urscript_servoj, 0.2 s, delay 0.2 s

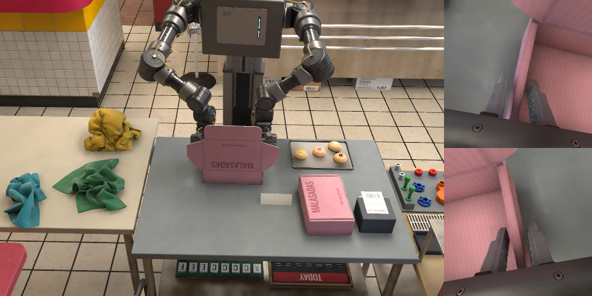R joints 78 15 -109 88 -56 -34 -26, 588 -100 822, 43 4 -90, 9 -100 0, 26. L joints 87 13 -123 96 -55 -31 -4, 569 138 834, 42 4 -91, 8 -100 -1, 26. Torso joints 782. Camera 2071 164 2092, -78 -10 -62, -13 99 0
servoj([1.3603, 0.2564, -1.9062, 1.5364, -0.9804, -0.5954, -0.4561]) # right
rq_move(194) # right
servoj([1.5202, 0.2270, -2.1528, 1.6723, -0.9653, -0.5450, -0.0720]) # left
rq_move(194) # left
set_torso([0.782])

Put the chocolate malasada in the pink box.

servoj([1.4563, 0.2717, -1.8530, 1.6362, -1.1182, -0.5496, -0.3462]) # right
servoj([1.6617, 0.3366, -2.1220, 1.8751, -1.0524, -0.5147, 0.0058]) # left
rq_move(102) # left
set_torso([0.780])
